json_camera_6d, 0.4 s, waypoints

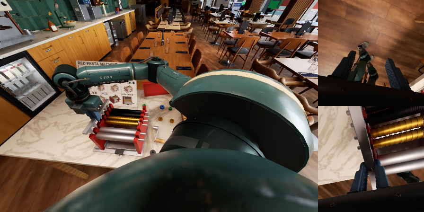R -290 52 483, -2 68 73, 99 9 -6, 15. L -432 425 18, 1 69 73, -34 -68 65, 61. Base. Head -55 46. Camera 569, 0 -69 -72
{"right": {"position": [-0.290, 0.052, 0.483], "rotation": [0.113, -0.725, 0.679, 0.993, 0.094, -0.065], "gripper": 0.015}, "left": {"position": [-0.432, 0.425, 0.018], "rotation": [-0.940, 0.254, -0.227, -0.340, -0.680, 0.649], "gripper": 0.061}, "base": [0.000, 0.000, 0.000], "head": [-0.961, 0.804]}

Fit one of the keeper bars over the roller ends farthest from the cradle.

{"right": {"position": [-0.291, 0.052, 0.487], "rotation": [0.112, -0.724, 0.681, 0.994, 0.094, -0.064], "gripper": 0.000}, "left": {"position": [-0.433, 0.425, 0.018], "rotation": [-0.940, 0.254, -0.226, -0.340, -0.680, 0.649], "gripper": 0.061}, "base": [0.000, 0.000, 0.000], "head": [-0.959, 0.804]}
